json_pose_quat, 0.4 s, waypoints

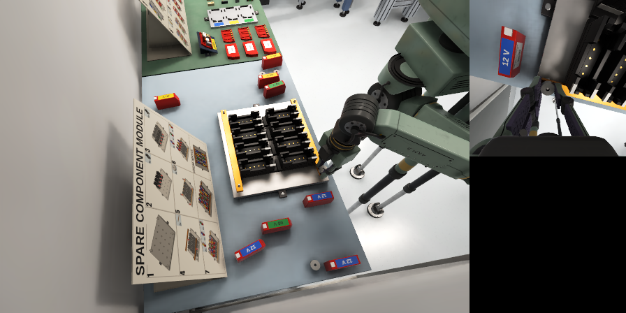R 492 169 924, 0 0 -100, 27 -96 0, 22. Base. Camera 805 451 1596, -8 -48 -87, -98 19 -2
{"arm": {"position": [0.492, 0.169, 0.924], "rotation": [0.000, 0.990, 0.138, -0.002], "gripper": 0.022}, "base": [0.000, 0.000, 0.000]}

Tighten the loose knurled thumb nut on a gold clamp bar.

{"arm": {"position": [0.494, 0.168, 0.925], "rotation": [0.000, 0.998, 0.070, -0.001], "gripper": 0.013}}
